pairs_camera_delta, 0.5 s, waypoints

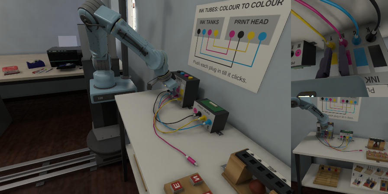R 138 -30 742, 46 71 53, -28 -44 85, 18. Camera 388, 2 -89 -46

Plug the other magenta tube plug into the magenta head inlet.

position x=-6 y=+61 z=-131 rotation rx=-0.8 ry=+27.7 rz=+14.3 grip=+5
